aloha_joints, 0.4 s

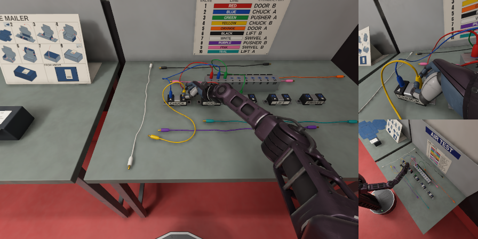R joints 61 22 -68 50 113 -26 10, 677 -13 49, 1 83 -56, 100 1 3, 0, tips 17 31 89, 15 50 92, 5 38 52, -9 36 47, -18 35 43. Torso joints 676. Base. Head 0 50. Camera 130 -1 533, 64 0 -77, 0 -100 0
[1.069, 0.383, -1.192, 0.878, 1.968, -0.461, 0.172, 0.01, 0.017, 0.031, 0.089, 0.015, 0.050, 0.092, 0.005, 0.038, 0.052, -0.009, 0.036, 0.047, -0.018, 0.035, 0.043, 0.676, 0.000, 0.000, 0.000, 0.000, 0.872]

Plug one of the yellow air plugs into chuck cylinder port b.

[1.071, 0.387, -1.193, 0.880, 1.968, -0.464, 0.175, 0.11, 0.017, 0.024, 0.090, 0.014, 0.056, 0.092, 0.005, 0.038, 0.053, -0.009, 0.037, 0.047, -0.018, 0.034, 0.043, 0.676, 0.000, 0.000, 0.000, 0.002, 0.873]
